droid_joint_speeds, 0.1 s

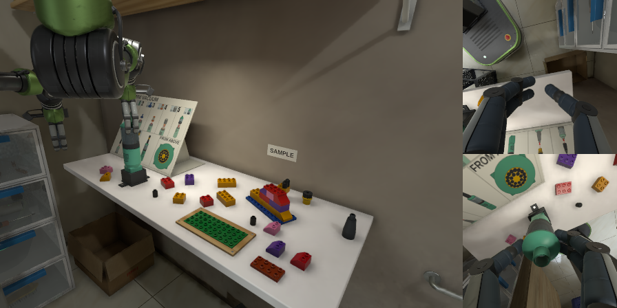R joints -28 -10 112 13 -65 160, 408 -23 194, -1 0 -100, -69 -73 1, 45, tips 0 -31 145, 12 31 146, -12 33 147. L joints 0 -16 102 -34 -63 -120, 399 276 102, 0 0 -100, 63 77 0, 15, tips 0 17 146, 12 -16 147, -12 -16 147. Torso joints 756. Base. Camera -256 -548 380, 91 24 -32, 27 -96 3

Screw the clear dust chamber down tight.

[0.10, 0.02, -0.03, 0.41, -0.09, -0.65, 0.62, 0.000, -0.020, 0.001, 0.000, 0.023, 0.002, 0.000, 0.023, 0.001, 0.00, 0.00, 0.00, 0.00, 0.00, 0.00, 0.88, 0.000, 0.000, 0.000, 0.000, 0.000, 0.000, 0.000, 0.000, 0.000, 0.000, 0.000, 0.000, 0.00]
